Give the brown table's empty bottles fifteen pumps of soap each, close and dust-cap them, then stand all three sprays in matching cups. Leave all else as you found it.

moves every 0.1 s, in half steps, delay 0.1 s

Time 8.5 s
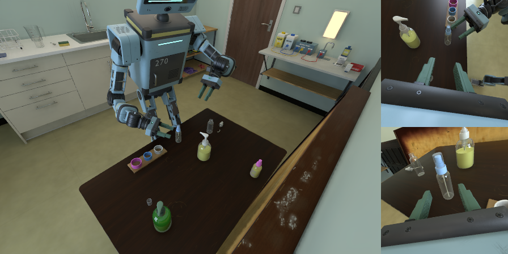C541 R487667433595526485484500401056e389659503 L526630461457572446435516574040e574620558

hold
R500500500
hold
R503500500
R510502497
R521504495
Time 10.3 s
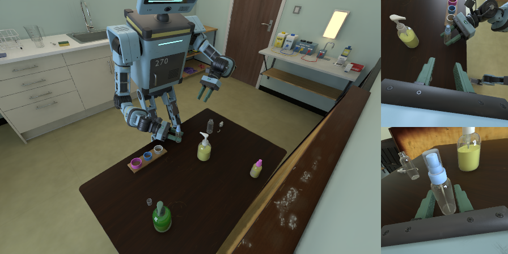C541 R500671430596525485484500401030e400661498 L526631461457572446435515574040e574620557

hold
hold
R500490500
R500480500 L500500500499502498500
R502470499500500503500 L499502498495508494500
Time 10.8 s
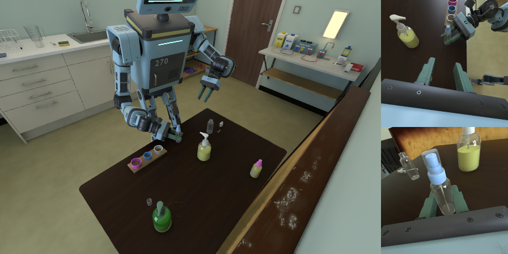C541 R500669430596525485484500401030e399661498 L526631461457572446435516574040e574620557

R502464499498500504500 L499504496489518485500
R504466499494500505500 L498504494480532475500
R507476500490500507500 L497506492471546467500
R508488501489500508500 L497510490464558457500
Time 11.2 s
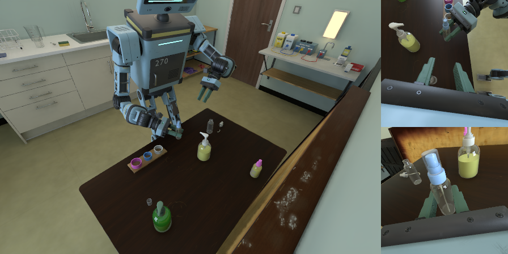C541 R501663430595528484484496401030e399660495 L525631460457573446453533582040e575619557

R508498501487500509500 L496510488459566451500e508484497
R510502500488498511500 L496510488455570449500e509482496
R510502500488498511500 L496510488455572449500
R510502500488498511500 L496512488457570447500
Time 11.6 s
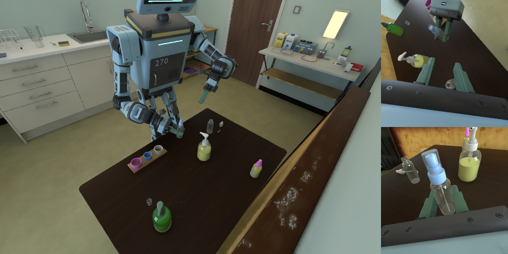C541 R503662430592534482486486402030e400660494 L524634458457572446512565575040e576616556

R510500500488498511500 L495510489457570447500
R510502500488498511500 L495510489457570447500
R510502500488498511500 L496512488454570447500
R510502500487498512500 L496512488454570447500
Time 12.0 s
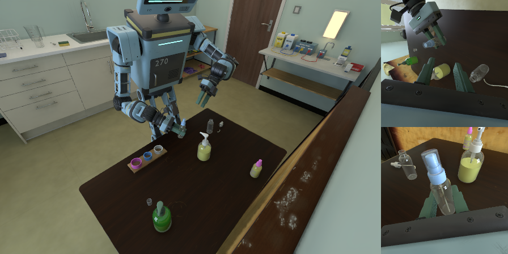C541 R505662430590539480489476404030e402660492 L523636455456571445569566531040e576614554

R508502501487498512500 L496512488456570446500
R508502501488496511500 L496510488456570446500e503482490
R510502500488496511500 L496510488454570447500
R510502500489496513500 L496510488457568447500
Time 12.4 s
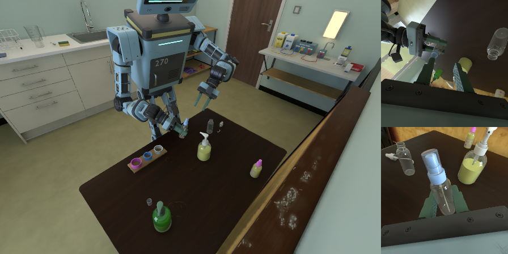C541 R507663430586545478493466406030e404660490 L523639452456571445590532469040e577611553

R508502501489496513500 L495512489456570446500
R507500500488496511500e514500495 L496510488454568447500
R510502500488496511500 L495512489454570447500
R511502502489496513500 L496510488456568446500
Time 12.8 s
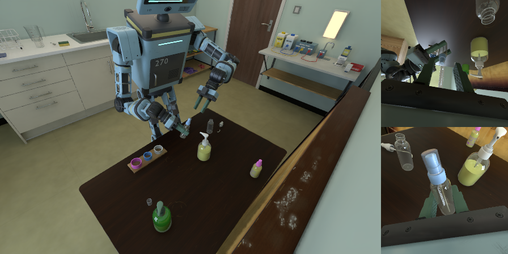C541 R509663430583550476499458409030e407660488 L522641450455570444564481425040e576610551

R508502501489496513500 L496512488456568446500
R508500501489496513500 L496512488454568447500e499488491
R510502500489496513500 L496512488453568445500
R510502500491496511500 L496508488454568444500
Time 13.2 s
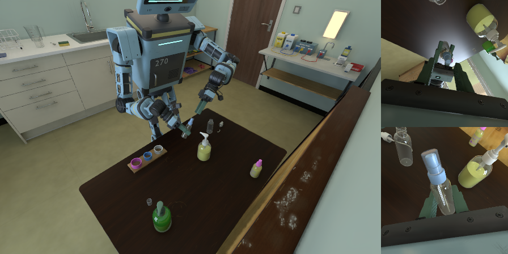C541 R511663431578556474506451413030e409659485 L521644447455569444505439421040e575608549

R508502501491494511500 L495512489456566446500
R507500500490496510500 L496510491460560452500
R507502500491496509500 L497510492466552460500
R506500501495496506500 L500504493474536472500
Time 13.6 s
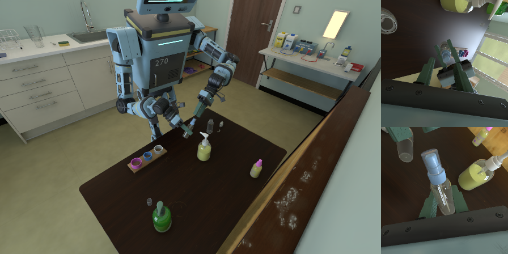C541 R513664431575560472513445417030e411658483 L520646445455569444447429454040e574607547

R503500500496498505500 L499504496484522482500
L499502498493510490500
hold
L500500500500500500500
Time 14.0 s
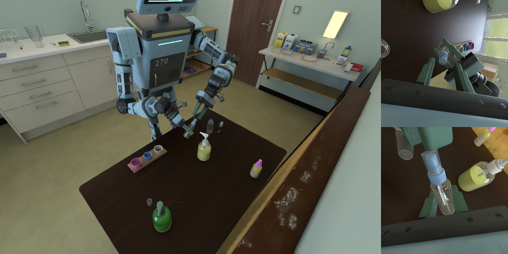C541 R514664431573562472516444419030e412658482 L520647444455569443433432470040e574607546

R500500500
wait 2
L498506497
L494514492
L488522484
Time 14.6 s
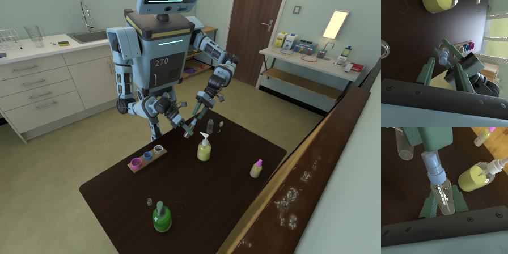C541 R514664431573562472516444419030e412658482 L519647443455569444433432470040e573608546

L486528478
L486528478
L487522482
L489516488e491502487
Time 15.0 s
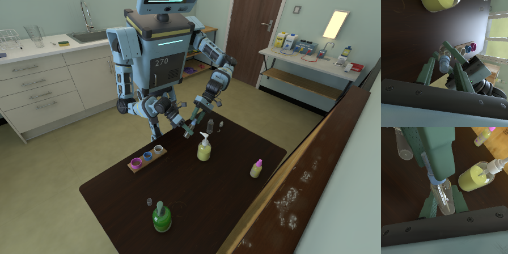C541 R514664431573562472516444419030e412658482 L516653439455569444434432470040e569611542

L494510492e494498492
L496504495
hold
hold
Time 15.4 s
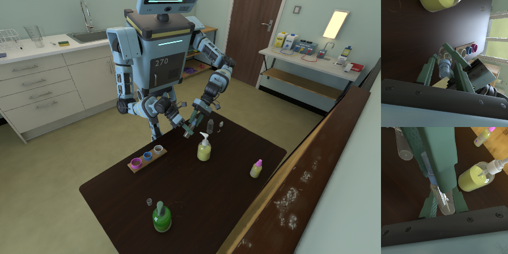C541 R514664431573562472516444419030e412658482 L515655438455569443433432470040e568611540

L503500500500500500473
hold
L500500500
hold
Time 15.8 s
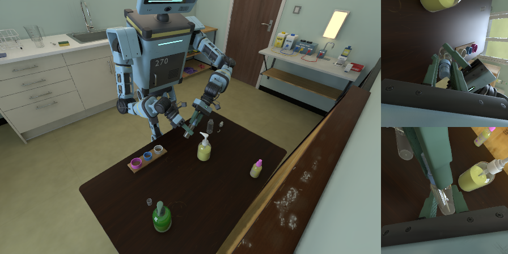C541 R514664431573562472516444419030e412658482 L515655438455569444433432470023e568611540

hold
hold
L500500500520468525500
L500500500542436551500
L500500500550422562500
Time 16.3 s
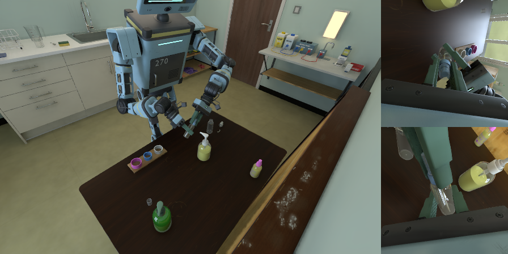C541 R514664431573563473517445419030e412658481 L515655438455569443448428454022e567612541

R500500500498504497500 L500500500551422564500
R500500500499504498500 L500500500550424562500
L500500500552422561500e496510501
L500500500552424561500
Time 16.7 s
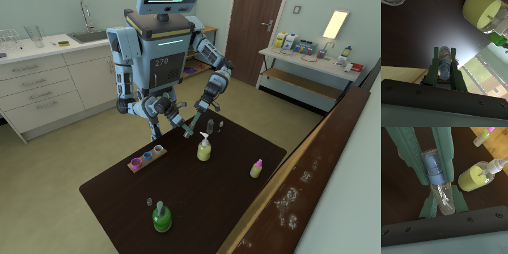C541 R514664431574561471515444419030e412658483 L515655438455569443520446418022e566615541

L500502500549424561500
L500500500550424562500
L500500500552424561500
L500502500552424561500e490510500
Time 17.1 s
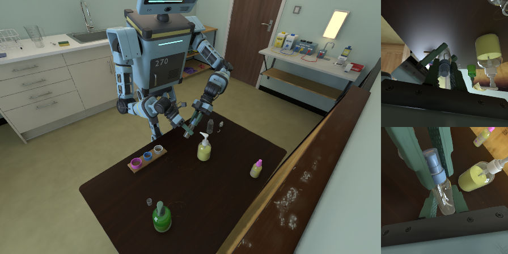C541 R514664431573561471515444419030e412658482 L515655438455569443578499437022e564619542

L500502500552426561500
L500500500552426561500
L498502501553424563500
L498500501550424562500
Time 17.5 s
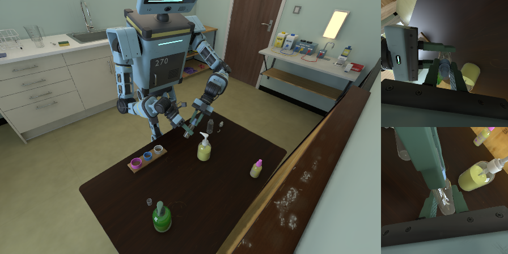C541 R514664431573562471515444418030e412658483 L515655438455569444585552496022e561623543

L498500501550424562500
L498500501551426564500
L498500501551426564500e487514499
L500500500551424564500
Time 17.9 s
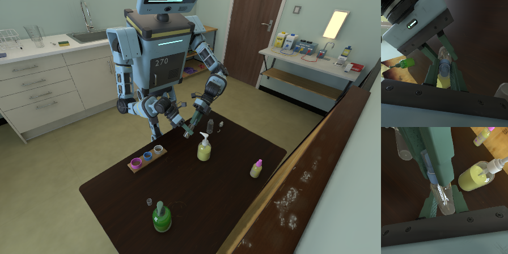C541 R514664431573562471515444419030e412658483 L515655438455569443537572558022e558627543

L500498500550426562500
L498498501550426562500
L497498500551424564500
L499500498549424564500
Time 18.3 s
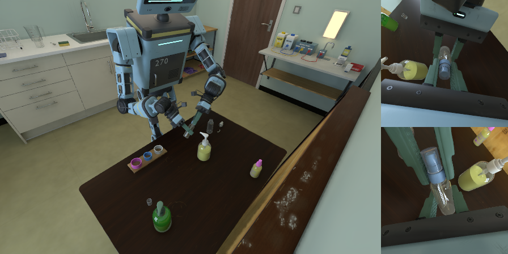C541 R514664431573562471515444419030e412658483 L515655438455569444466545583022e554632543

L499500498546430560510
L500500500529458536509
L499498498511484515500
hold
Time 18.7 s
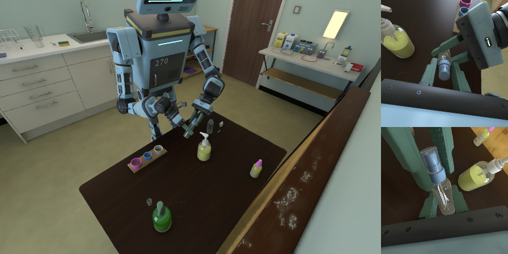C541 R514664431573562471515444419030e412658483 L515655438455569444425505566031e550634543

L500500500495506496500
R500500500500498500500 L501502502478530474500e518490501
L501500502462558451500
L500498500454570444500
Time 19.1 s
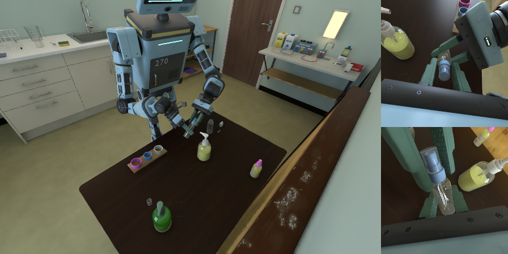C541 R514664431574562472516444419030e412658482 L515655438455569443438521575031e553633543

L500500500453572443500
L500502500452572441500
L500500500452572441500
L500500500452572441500e523476498
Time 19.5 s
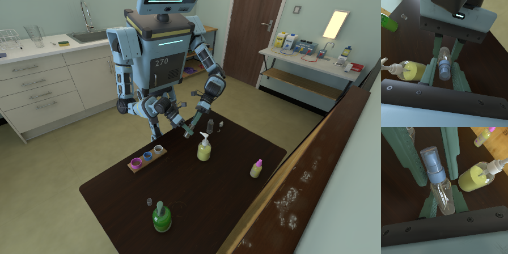C541 R514664431574562472516444419030e412658482 L515655438455569444501564577031e557629543

L500500500452574441500
L500500500452574441500
L500500500452572441500
L500500500452572441500
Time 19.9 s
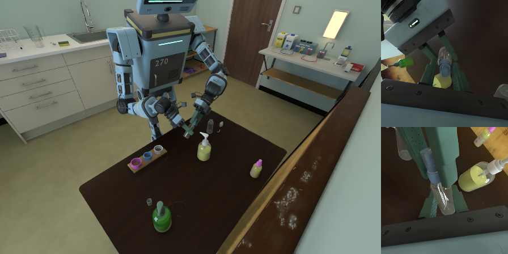C541 R514664431574562472516444419030e412658482 L515655438455569444565569533031e561624543

L500500500452572441500
L501500502453570443500
L500500500452572441500e515476497
L500502500452572441500
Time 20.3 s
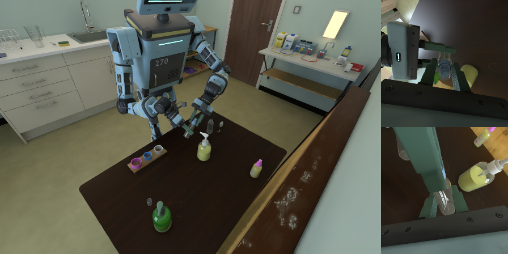C541 R514664431574562472516444419030e412658482 L515655438455569444589534470031e564620542

L500498500452574441500
L498500501454572440500
L500500500452572441500
L500502500452572441500
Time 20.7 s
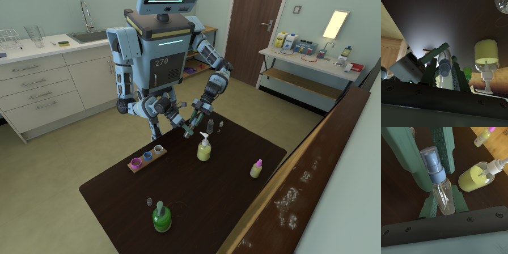C541 R514664431574562472516444419030e412658482 L515655438456570444561478424031e566616542

L502500499452572441500
L500498500453572443500
L500500500456568446500e509482499
L500500500472542466500
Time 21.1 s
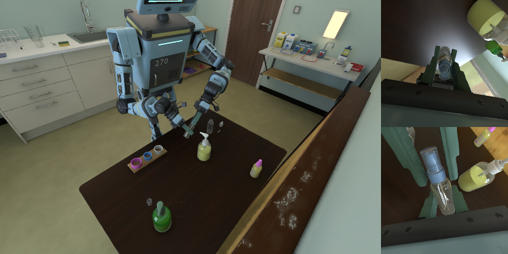C541 R514664431574562472516444419030e412658482 L515655438455569443498436423031e567613541

L500500500491514487500
hold
hold
L500500500500500500484
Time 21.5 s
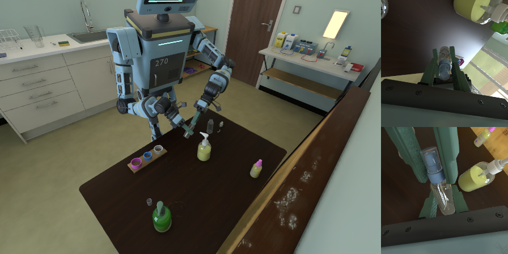C541 R514664431574562472516444419030e412658482 L515655438456569443482431430031e567612541

hold
hold
hold
L500500500511484515500
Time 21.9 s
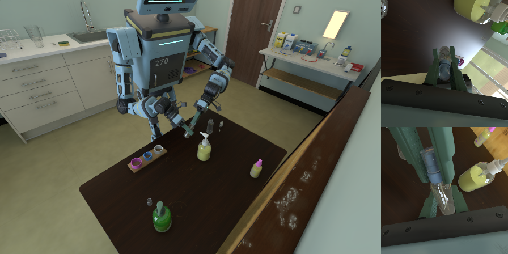C541 R514664431574562472516444419030e412658482 L515655438456569443482431430023e567613541

L500500500530454538492
L500500500544434554500
L500500500548428559500
L500500500548426559500
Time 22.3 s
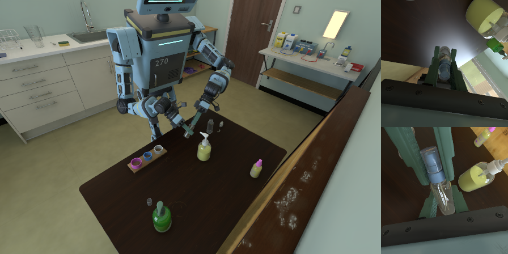C541 R514664431574562472516444419030e412658482 L515655438455569443528451418023e566616542

L500500500548426559500
L500500500548426559500e495512504
L500500500548426559500
L500500500549426561500
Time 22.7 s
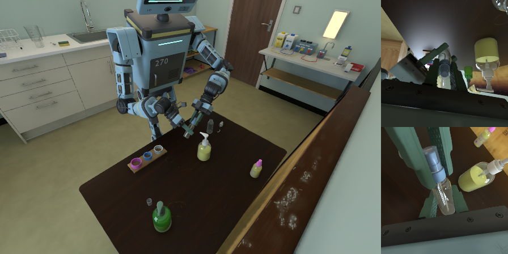C541 R514664431574561472516444419030e411658482 L515655438456569443581504441023e565619542

R499500498500502503500 L500500500548426559500
L500500500549426561500
L500500500548426559500
R500500500 L500500500548426559500e487516502
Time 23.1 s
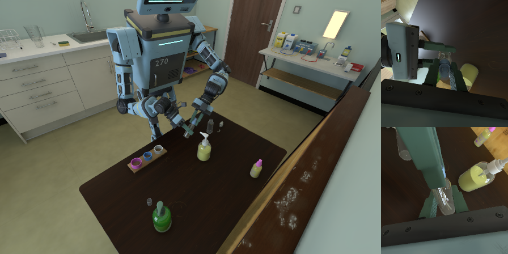C541 R514664431573562472516444419030e412658482 L515655438455569443584555501023e561624543

L501500502548426559500
L501500502549426561500
L500502500548426559500
L500500500550426558500
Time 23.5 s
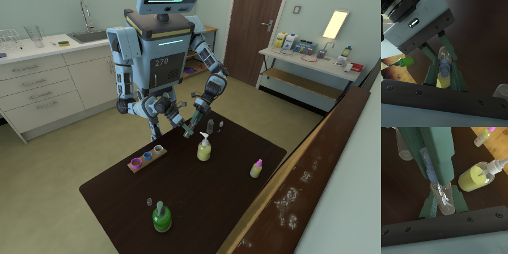C541 R514664431573562472516444419030e412658482 L516655438455569443536572559023e558628544

L500500500549426561500e482516499
L499498498546426560500
L500500500548426559500
L500500500549426561500
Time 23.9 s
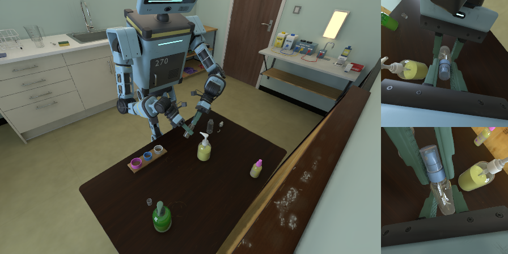C541 R514664431573562471516444419030e412658482 L516655438456570443466545582023e553632543

L500500500548426562500
L501498502536444546500
L502494503518472521500
L504492505
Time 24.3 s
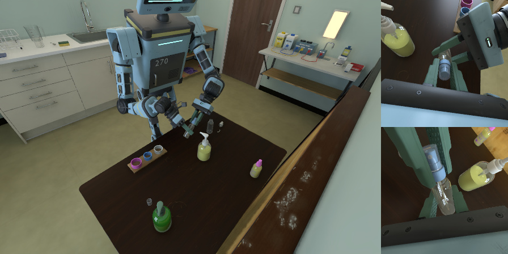C541 R514664431573562471516444419030e412658482 L516654439455570444422501563023e549635544

L505490506e514496505
L505492506
hold
L500500500
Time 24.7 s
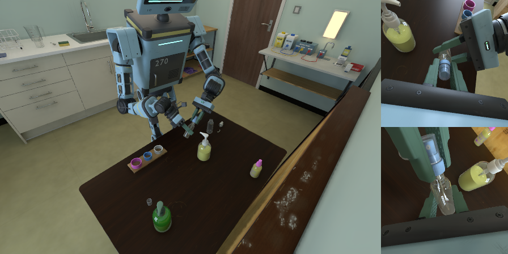C541 R514664431573562471516444419030e412658482 L517653440456570444421500562023e551635544

hold
hold
L504494505
L508486511
L515476521
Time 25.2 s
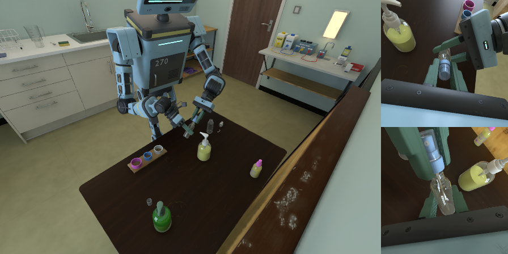C541 R514664431573562471516444419030e412658482 L517651441456570444421500562023e551635545

L523466528
L529456536
R500500500502500499500 L533450538497502500500
R496502498511504502500 L532448526491506494500
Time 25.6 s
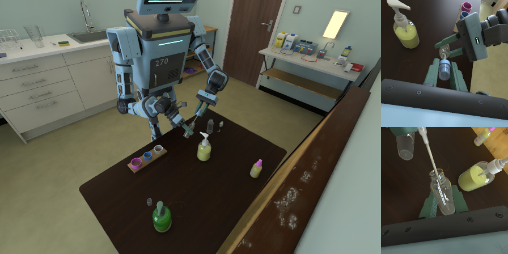C541 R514664431573562472516444419030e412658482 L523642448456569443422501562023e557634550

R492504496524512505500 L527450507485510486500
R485504493540522508500 L522450476471518474500
R479504491551528512500 L516452451457528462500
R473496490549528514500 L514450428448532449500e510464473
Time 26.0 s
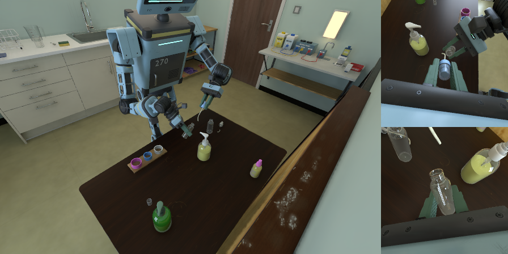C541 R511665429566573480505469405030e418657480 L528631444460564435434529569023e561629548

R473488490541524512500 L512452415443532442500
R476476488530518508500e518484470 L510460409442532438500
R485468483523514508500e506478454 L507474408446528440500
R502466476527520513500e514460428 L503496406454522444500
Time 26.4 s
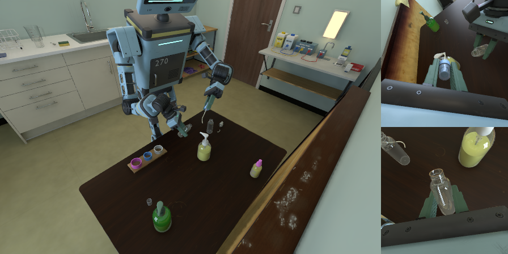C541 R506660427558581490492494401030e422654473 L531623425468550420474577558023e560622540

R518468470537530520500e531444413 L500520408463516453500
R527472466545538524500e544432411 L497536418470510462500
R529478469545540524500e548428423 L495542432480506473500
R522484479534532520500e534440445 L496534451486504481500
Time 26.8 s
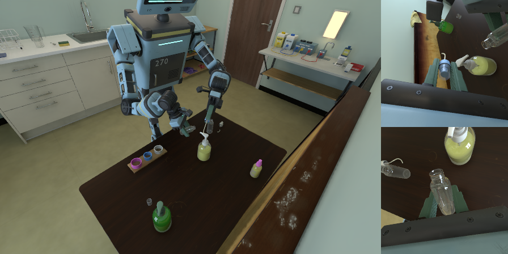C541 R511655420543590504466520408030e431640455 L530629407474540412504591541023e552619531

R515488487521522512500e520456466 L496520468492502489500
R506496495509512506500e508480484 L498512487496500495500
L498504497
hold
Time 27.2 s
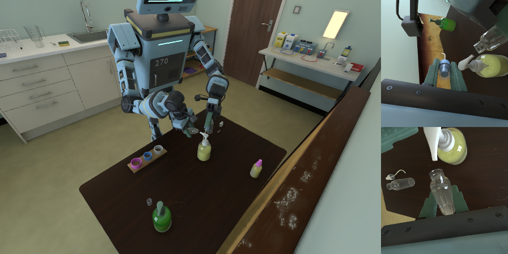C541 R513653419537592509455527415030e433634451 L530632403475538411510592537023e549617529

hold
R505500496502500499500 L500502497
R510502493e503488490 L500506493
R516502491503502500500e502484486 L499510491
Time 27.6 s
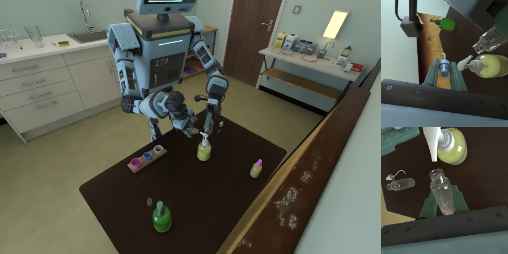C541 R514653418538592510455528415030e434633450 L530632402475538411510592537023e548617528

R515500489e506484488 L499512491
R513500491e508490494 L500512493
R510498493e508492497 L500506493
L499510496
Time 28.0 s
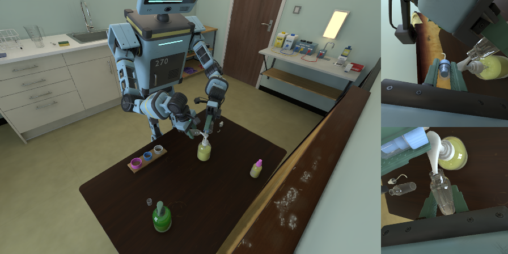C541 R517653416538592510454528416030e435630448 L529635401475538411510592537023e546617527

R500500497 L499514498
R499502498 L500514500
R500504500 L500514500
R500504500 L501514502
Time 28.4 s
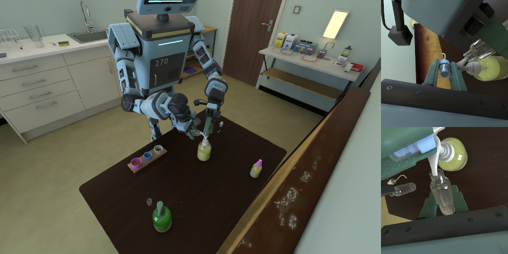C541 R517654416538592510454528416030e435630448 L529637400475538411510593536022e545617526

R500504500 L501516502
R502504499
hold
hold
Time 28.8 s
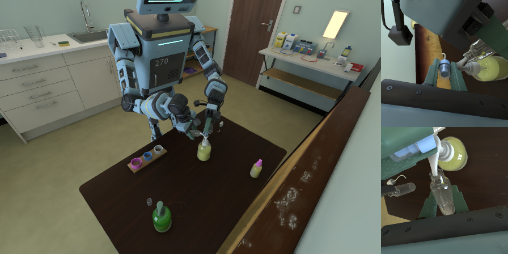C541 R517654416538592510454528416030e435631448 L529637400475537411510593536022e545618527

hold
hold
hold
hold
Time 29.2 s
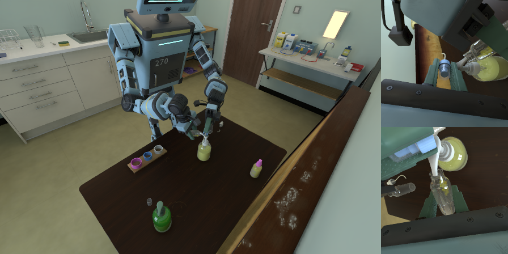C541 R517654416538592510454528416030e435631448 L529637400475537411510593536022e545618527

hold
hold
hold
hold
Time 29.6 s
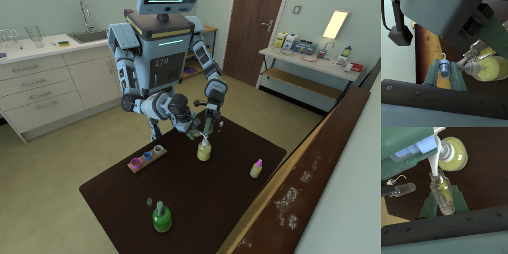C541 R517654416538592510454528416030e435631448 L529637400475537411510593536022e545618527

hold
hold
hold
hold
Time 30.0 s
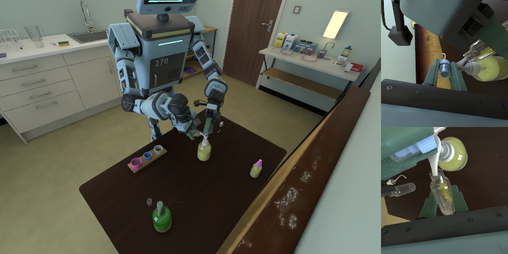C541 R517654416538592510454528416030e435631448 L529637400475537411510593536022e545618527

hold
hold
hold
R500504500 L502532499
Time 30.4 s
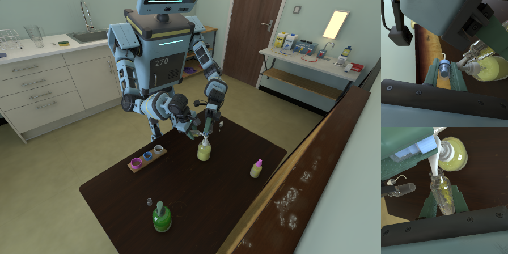C541 R517654416538592510454528416030e435631448 L529637400475537411510593536022e545618527

R500510500 L502550499
R499514498 L501562502
R500512497 L501564502
R502500496 L503540500
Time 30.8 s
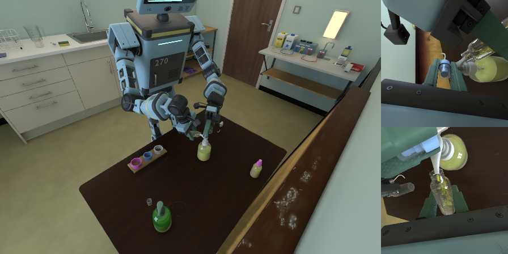C541 R517656416538592510454528416030e435631449 L529641401475534409510594532022e543620527

R502490496 L503512500
R501484494 L502488499
R502484496 L502480499e515480497
R502492499 L500500500
